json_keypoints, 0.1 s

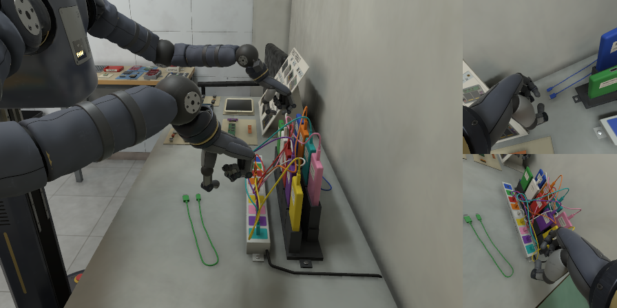R 426 -260 913, 0 0 -100, 82 57 0, 15, tips 17 26 107, 17 68 108, 6 44 74, -10 40 66, -21 40 59. L 645 248 866, 1 -15 -99, -100 0 -1, 7, tips 18 -31 105, 18 -62 106, 7 -44 73, -10 -40 66, -22 -39 59. Base. Camera 382 -842 1265, 9 90 -44, 100 -9 1
{"right": {"points": [426.4, -260.5, 1032.8, 412.0, -270.4, 912.8, 440.5, -250.4, 912.8], "thumb": [17.2, 25.9, 106.8], "index": [17.1, 68.0, 108.0], "middle": [6.5, 43.6, 74.1], "ring": [-10.1, 40.3, 66.2], "little": [-21.1, 39.6, 58.9]}, "left": {"points": [643.9, 266.3, 985.1, 631.4, 248.2, 866.3, 658.4, 248.2, 866.5], "thumb": [17.6, -30.8, 105.3], "index": [18.2, -61.9, 106.3], "middle": [6.6, -43.7, 73.3], "ring": [-10.1, -40.1, 65.5], "little": [-21.7, -39.1, 58.9]}, "base": [0.0, 0.0, 0.000]}

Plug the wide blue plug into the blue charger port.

{"right": {"points": [426.6, -260.4, 1032.7, 412.0, -270.4, 912.7, 440.7, -250.2, 912.7], "thumb": [17.1, 25.0, 106.6], "index": [16.8, 68.3, 108.1], "middle": [6.5, 43.7, 73.4], "ring": [-10.2, 40.3, 65.8], "little": [-21.5, 39.6, 58.6]}, "left": {"points": [683.1, 258.8, 953.1, 669.6, 241.7, 834.2, 698.4, 243.0, 834.2], "thumb": [17.6, -28.8, 106.3], "index": [17.2, -64.9, 107.3], "middle": [6.6, -43.7, 74.3], "ring": [-10.1, -40.1, 66.5], "little": [-20.7, -39.1, 59.9]}}
